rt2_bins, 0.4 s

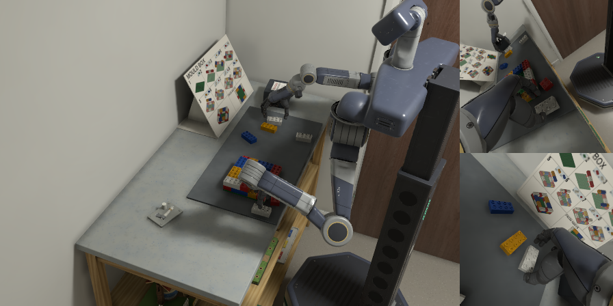R 538 -196 50, 1 0 -100, 91 41 0, 71, tips 15 4 124, 24 90 125, 6 90 125, -10 40 66, -22 39 60. L 296 305 68, 1 0 -100, -23 97 0, 39, tips 15 -20 124, 23 -73 125, 6 -74 126, -10 -40 65, -22 -39 59. Base. Camera -301 1440 1269, 43 -66 -62, -83 -56 3

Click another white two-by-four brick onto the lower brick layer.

0 128 128 128 128 128 128 66 128 128 128 128 128 128 128 128 128 128 128 128 128 128 128 128 127 117 128 128 128 151 128 128 128 128 128 128 128 128 128 128 128 128 128 128 128 128 128 128
